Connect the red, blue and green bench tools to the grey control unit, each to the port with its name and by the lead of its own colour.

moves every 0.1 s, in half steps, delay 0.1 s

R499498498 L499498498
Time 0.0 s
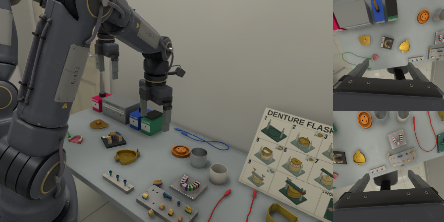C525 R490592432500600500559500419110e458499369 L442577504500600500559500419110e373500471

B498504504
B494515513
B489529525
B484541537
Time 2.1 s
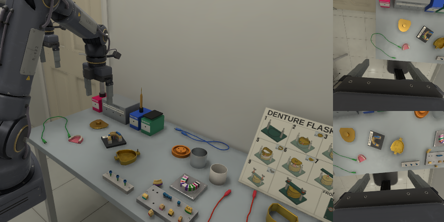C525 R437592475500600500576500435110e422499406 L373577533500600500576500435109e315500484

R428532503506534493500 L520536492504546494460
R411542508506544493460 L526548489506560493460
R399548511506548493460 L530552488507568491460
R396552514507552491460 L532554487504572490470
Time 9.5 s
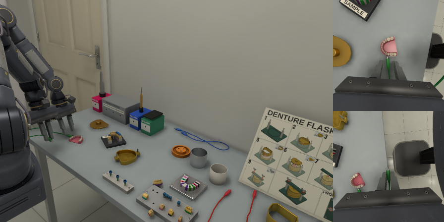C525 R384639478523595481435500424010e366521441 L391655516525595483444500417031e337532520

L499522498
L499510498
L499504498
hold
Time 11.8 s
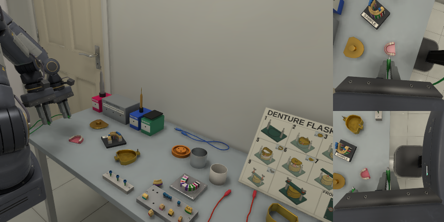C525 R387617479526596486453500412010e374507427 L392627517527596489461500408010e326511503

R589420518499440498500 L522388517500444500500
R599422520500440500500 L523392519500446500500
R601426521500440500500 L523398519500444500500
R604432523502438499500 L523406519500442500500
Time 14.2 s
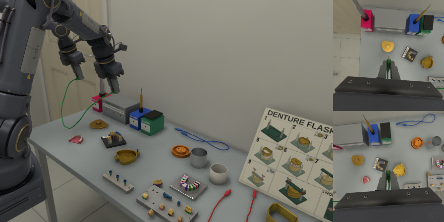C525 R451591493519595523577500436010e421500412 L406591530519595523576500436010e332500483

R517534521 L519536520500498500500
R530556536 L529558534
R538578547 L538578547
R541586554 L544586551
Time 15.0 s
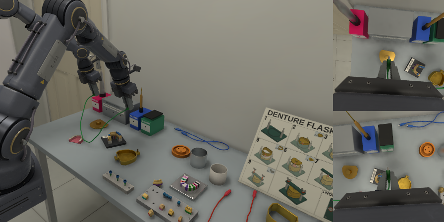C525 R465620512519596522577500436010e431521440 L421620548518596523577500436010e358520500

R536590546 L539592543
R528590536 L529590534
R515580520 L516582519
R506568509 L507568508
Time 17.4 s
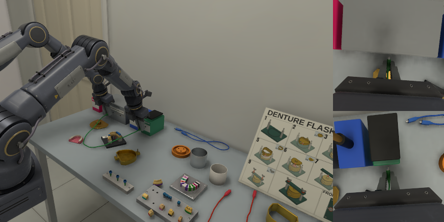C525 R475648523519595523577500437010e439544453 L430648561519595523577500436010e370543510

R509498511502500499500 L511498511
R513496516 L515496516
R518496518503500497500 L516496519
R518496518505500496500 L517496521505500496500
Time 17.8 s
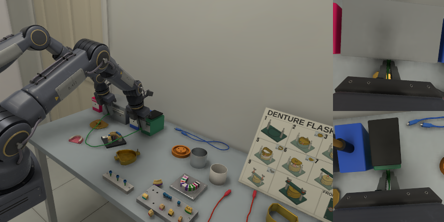C525 R476648525518596523577500437010e439546453 L431648562518596522577500436010e370545511

R516496517507500495500 L516496519
R518496518 L517496521506500493500
R519498520 L518498523
R519498520507500495500
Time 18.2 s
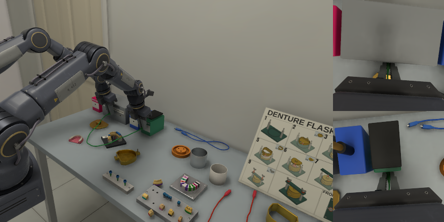C525 R477648526519596523577500437010e440549454 L432648563518596522577500437010e371547512

hold
hold
R514498514505500496500 L513498516
R507498508 L508498510505500496500
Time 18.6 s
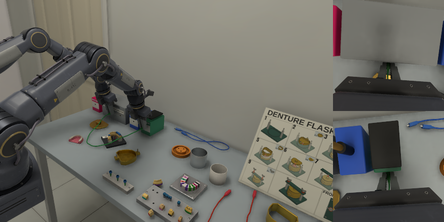C525 R477648526519596523577500437010e440548454 L432648563519596522577500437010e371547512

R503498503503500497500 L503496503504500498500
R499496498502500499500 L499496498502502499500
R498496496 L498496496
hold
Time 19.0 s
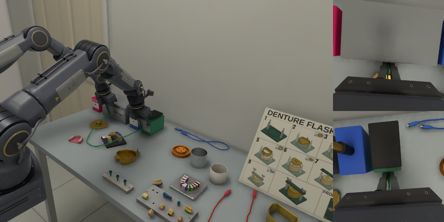C525 R477648526519595523577500437010e439547454 L432648563519596522577500436010e371545511

L499496498
hold
hold
hold
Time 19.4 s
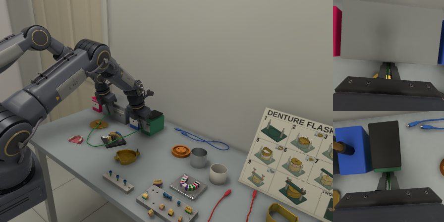C525 R477648526519595524577500437010e439546453 L432648563519596523577500436010e370545511

R498496496500500500510 L498496496500500500510
hold
hold
hold
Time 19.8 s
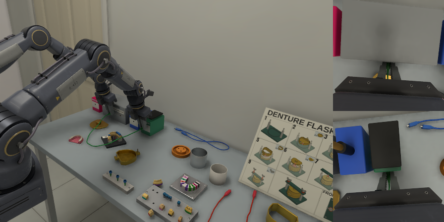C525 R477648526519595524577500437010e439546453 L432648562519596523577500436020e370544511

hold
hold
L498498501
L497492499
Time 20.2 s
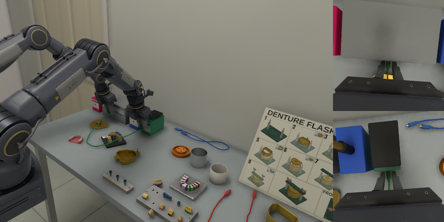C525 R477648525519595524577500437020e439546453 L432648562519596523577500436020e370545511

L499474498
L498452496
R497490499 L495434489
R497474499 L487420479
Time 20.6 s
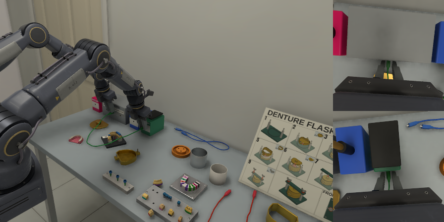C525 R477648525519595524577500437020e439546453 L432643562519595523577500436020e369541510

R498452496 L477414464500496500500
R495432493 L467410444500492500500
R490418485 L459416430500480500500
R481412473 L453424426500462500500
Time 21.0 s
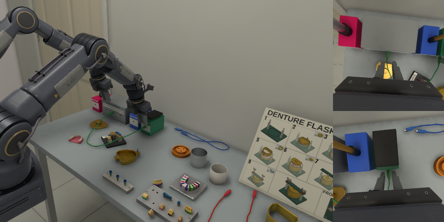C525 R476639525519595524577500437020e438540451 L428626555519595523579500438020e363526503

R474412463499494498500 L451444427498444501500
R467416457500482500500 L451468427499432503500
R464426454500466500500 L450484425499426503500
R464448454498452501500 L452494424500426500500
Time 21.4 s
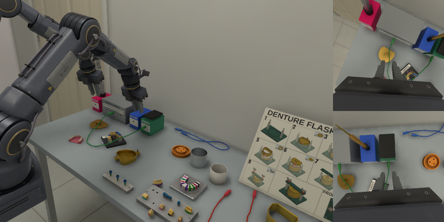C525 R470619517517595526583500444020e435521437 L416613538507596529597500477020e361510482

R462466453498440501500 L450498425500422500500
R462484453498436501500 L450500425500424500500
R462496453500434500500 L450500425498426501500
R460500454500434500500 L450500423498426501500
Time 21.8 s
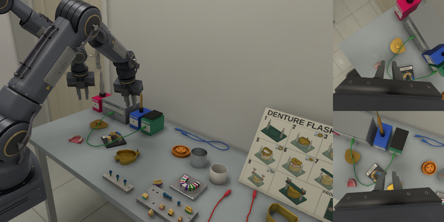C525 R463613508507595529598500479020e440516427 L407613524493596529596499527020e363507470

R460500454500432500500 L453498426501428502500
R461498451498432501500 L458498435501436502500
R464498454498438501500 L470500452498454501500
R466500460500446500500 L482500471498472501500
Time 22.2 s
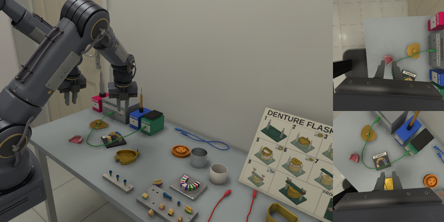C525 R455613498492595529596500528020e447515416 L397613509479595521571500571020e364505459

R475500469500458500500 L490500487500486500500
R484500481500476500500
R492498490500488500500
R495498498
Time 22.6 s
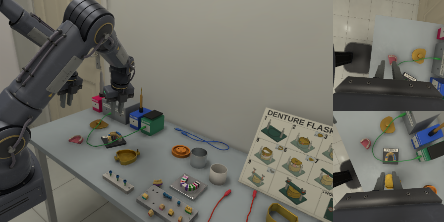C525 R450613491483595525582499557020e450515411 L395613505476596518560500580020e364505457

hold
L497498499
hold
hold
hold
L498500501
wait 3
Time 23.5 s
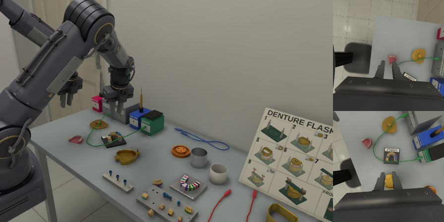C525 R450613491483595525582500557020e450516411 L395613505477596518561500580020e364505457

B502498500
B508493500
B517486500
L502500499 B526479500
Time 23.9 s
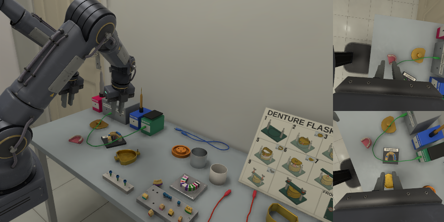C525 R452613492483595525582499557020e452516411 L397613505477596518561500580020e365505457

B534473500
B542467500
B546463500
B550460500
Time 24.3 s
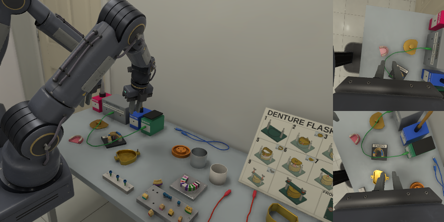C525 R475613497483595525582500557020e476516416 L420613510477596518561500580020e389505462

B552458500
B552459500
B549460500
B547462500
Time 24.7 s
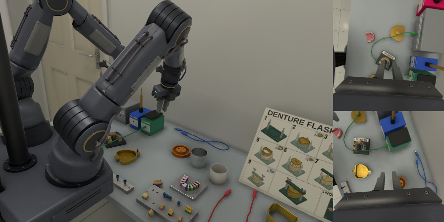C525 R500613502483595525582500557020e497516420 L445613515476596518561500580020e410505466

B542466501
R496498500 B537471500
B528477500
B520484500
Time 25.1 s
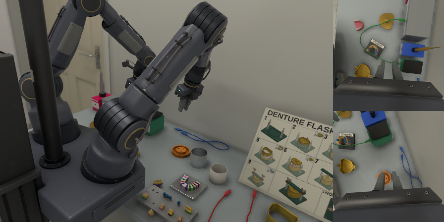C525 R523613506483595525582500558020e524515426 L469613520476596518560500580020e437505472

B511491500
hold
hold
hold
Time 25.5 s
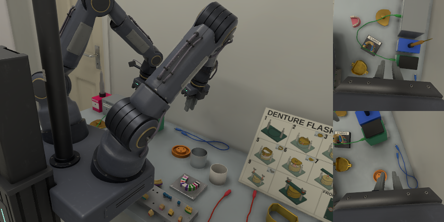C525 R526613507483595525582500558020e527515426 L472613520476596518560500580020e440505472

hold
hold
hold
hold
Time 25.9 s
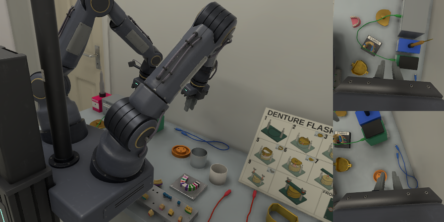C525 R527613507483595525582500558020e527516427 L472613520476596518560500580020e440505472

R498504512500500500504 L504502494500500500540
R499514529 L514510488500500500540
R500538563 L533526474500500500540
R501562588 L548540463500500500540
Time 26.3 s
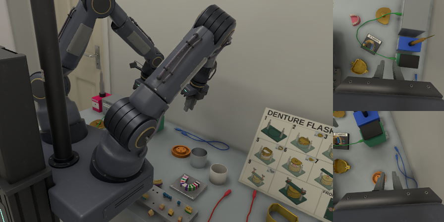C525 R527617514483595525582500557023e528520433 L475616518476596518560500580037e444507471

R501584592 L551554460500500500531
R500590575 L540560466
R498584544 L522556480
R499574518 L507548491
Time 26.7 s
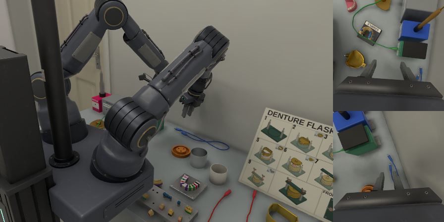C525 R527633529483596524582500558024e530532448 L484626511476595518560500580068e452513469

R499548503 L499532498
R499524498 L497516499
R497506499
R497502499
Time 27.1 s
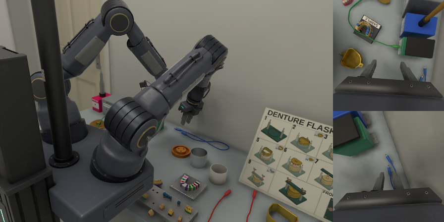C525 R527642530483595525582500557024e531540453 L485633511476595518560500580068e457518469

hold
hold
R498500501
R498506501499498498500
R496520502497494499500
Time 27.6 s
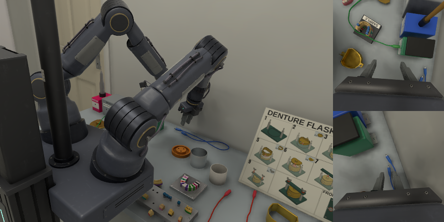C525 R527643530483595525582500558024e531540453 L485632511476596518560500580068e457518469

R494532502498490501500
R496542502500492500500
R498548501
R498546501
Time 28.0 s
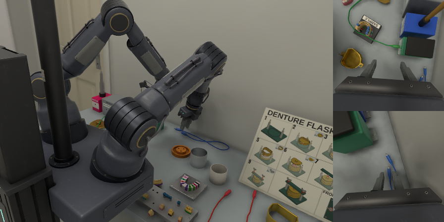C525 R527651531482596523578500562024e532545456 L485632511476596518560500580068e457517469

R498536501
R499524498
R499512498
hold
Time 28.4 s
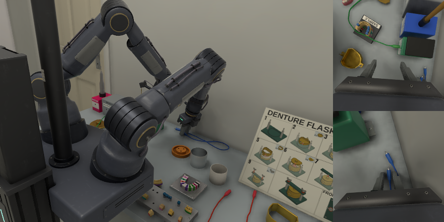C525 R527658531482596523578500562024e533551458 L485632511476596518560500580068e457517469

R497502499
L498500501
hold
R497502499500498500476
hold
R497502499500500500500
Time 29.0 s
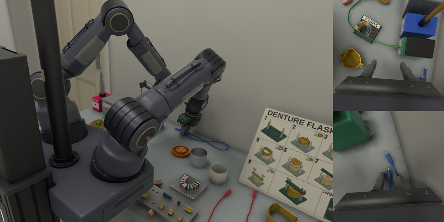C525 R527658531482596523578500562024e533551458 L484633511476596518560500580068e457518469

hold
hold
hold
hold
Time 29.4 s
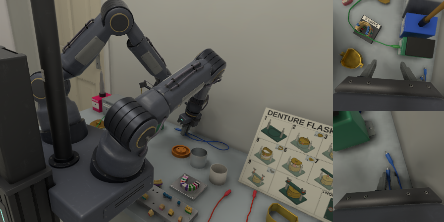C525 R527658531482596523578500562010e533551458 L484633511476596518560500580068e457518469

R497496499
R497484499
R499458498
R503434492
R515426474
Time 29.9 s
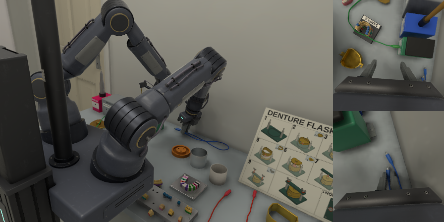C525 R527652531482596523578500562010e532546455 L485633511476596518560500580068e457518469

R530430456
R547448434
R556470419
R559488411 L503500503
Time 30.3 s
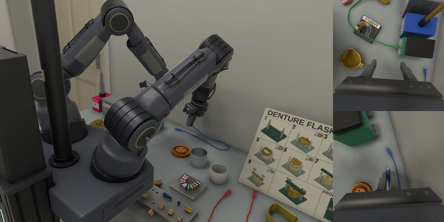C525 R535640520482596523578500562010e537536442 L484633511476596518560500580068e457518469

R560494413 L511502511500502500500
R556498419 L530506527500504500500
R543500435 L550512543500506500500
R528500458 L566516557501508497500
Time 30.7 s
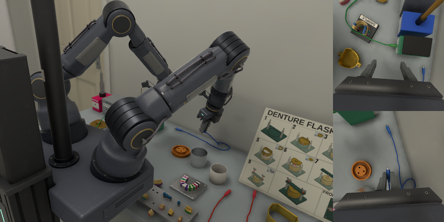C525 R546639504482596523578500562010e541534431 L488633514476595518562500579068e459520471

R514498477 L576518566501510497500
L580518569500510500500
L579518567500510500500
L570518560501510497500
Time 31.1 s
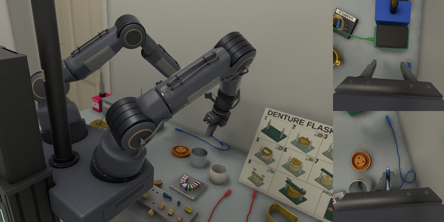C525 R550639498482596523578500562010e543533426 L504637527478595520567500575068e467532480

R499498498 L557518550501508497500
L539516532500506500500
L519512516
L507508506501502497500
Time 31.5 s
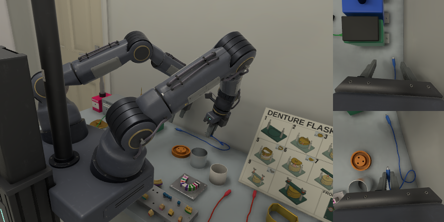C525 R551639498482596523578500562010e543533426 L517641538479595521571501571068e472545488

hold
hold
hold
hold
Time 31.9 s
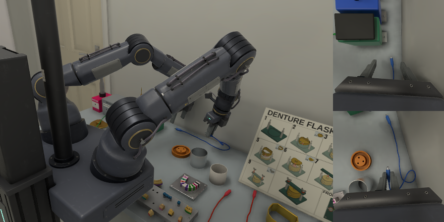C525 R551639498482596523578500562010e543533426 L518642538480596521571500570068e473547489

L497502499500498500482
L497508499500494500500
L499520498500490500500
L499532498500488500500
L499544498500490500500
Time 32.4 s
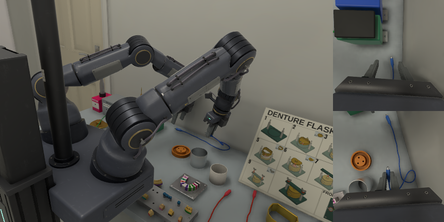C525 R551639498482596523578500562010e543533426 L518646538478596520568500574050e474551490

L499548498500494500500
L497548499500496500500
L497540499
L497526499
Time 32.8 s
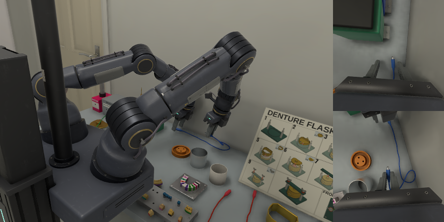C525 R551639498482596523578500562010e543533426 L518656538477595519564500577050e476558491

L499512498
hold
hold
L498504501499500498465
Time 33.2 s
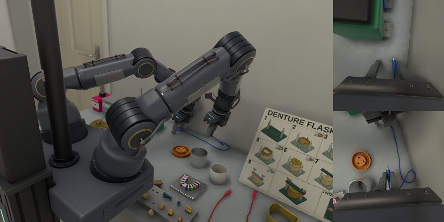C525 R551639498482596523578500562010e543533426 L518658538477595519564500577050e476559491

hold
hold
L498504501500500500500
hold
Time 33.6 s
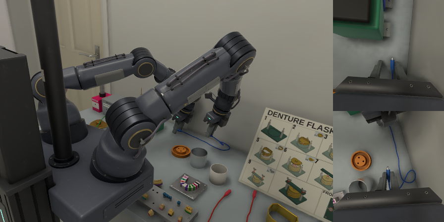C525 R551639498482596523578500562010e543533426 L519658538477596519564500577029e476559491

L496504500
hold
hold
L496504500500500500485
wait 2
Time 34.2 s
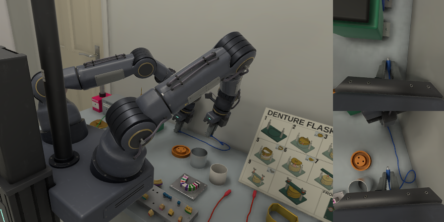C525 R551639498482596523578500562010e543533426 L519658538477596519564500577015e476560491

L496504500
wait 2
R498496501 L496500500
R497492499 L496494500
R496476500 L496472500
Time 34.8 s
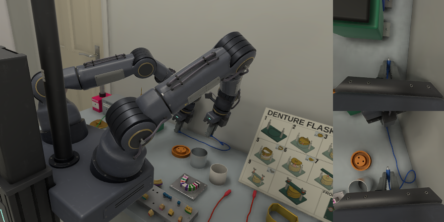C525 R551639498482596523578500562010e542533426 L519658538477596519564500577010e476559491

R496456500 L497440499
R496440500500502500500 L497414499500504500500
R498428501500506500500 L497398499500508500500
R494422502500516500500 L494390500500516500500
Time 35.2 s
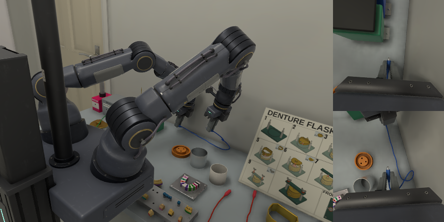C525 R551631498482596523579500562010e540528424 L519647538478596519565500576010e474552490

R487420501500526500500 L486388502500530500500
R474420500500534500500 L470388499500540500500
R461418501500538500500 L450386499500544500500
R448422499500540500500 L436390496501544502500
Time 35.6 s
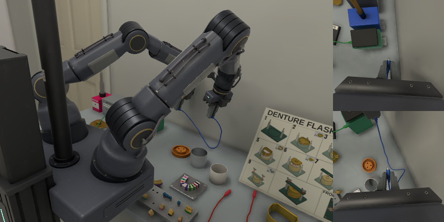C525 R548614498486596526588500547010e532518419 L516624538482596523579499561010e466533486

R440420501500542500500 L427388495501546502500
R439426499500540500500 L424398494501546502500
R437432500500540500500 L423406497500546500500
R439452499498540501500 L424432494498544501500
